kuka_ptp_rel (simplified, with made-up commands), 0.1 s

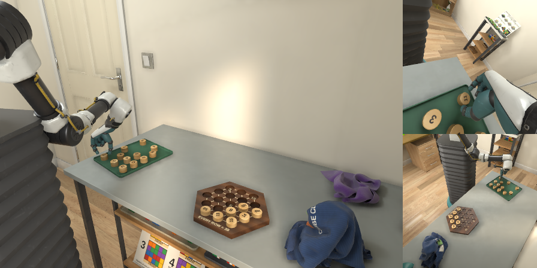R joints 24 -6 73 32 -98 -89, 455 -84 823, 0 0 -100, -10 99 0, 26, tips 15 18 124, 15 74 126, 6 44 74, -10 40 66, -22 40 59. Torso joints 448. Base. Camera -492 -715 1359, 90 18 -40, 19 -98 -1

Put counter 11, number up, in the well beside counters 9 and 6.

PTP_REL {A1 0.08, A2 0.03, A3 -0.74, A4 -0.01, A5 0.56, A6 -0.36}
GRIP(19.7)
SET_thumb({thumb_x 0.1, thumb_y 1.4, thumb_z 0.0})
SET_index({index_x 0.0, index_y -2.5, index_z 0.0})
